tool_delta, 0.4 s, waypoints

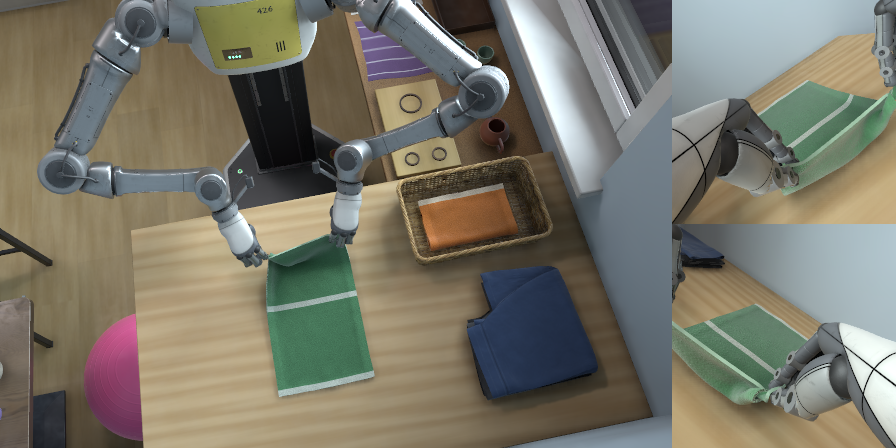R -250 1428 504, 20 98 -9, 37 -16 -92, 0, tips 18 47 133, 26 59 137, 7 53 133, -11 51 131. L -54 1429 549, -15 98 -15, 1 15 99, 0, tips 17 -42 135, 26 -55 136, 6 -55 137, -11 -51 132. Base. Camera 1534, -3 92 38, 100 4 0

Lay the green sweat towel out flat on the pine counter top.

R504442538511495499500t501512494i497488495m500500500 L504555541489495500500t503480492i496512495m500508496 B500500500
